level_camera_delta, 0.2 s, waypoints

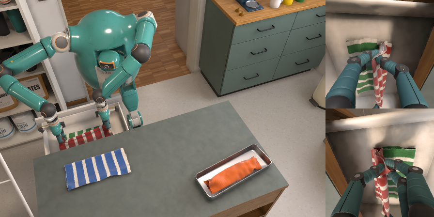R -548 1279 879, 4 99 -9, -32 10 94, 0, tips 0 3 143, 12 18 143, -12 11 150. L -315 1279 972, 4 99 -9, 33 -10 -94, 0, tips 0 -2 143, 12 -9 149, -12 -19 144. Base. Camera 2101, -1 76 66, 100 1 0

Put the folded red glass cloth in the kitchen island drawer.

R496511511500500500501t500520487i500498499m500469485 L497511510500500500500t500480486i500528485m500504499 B500500500
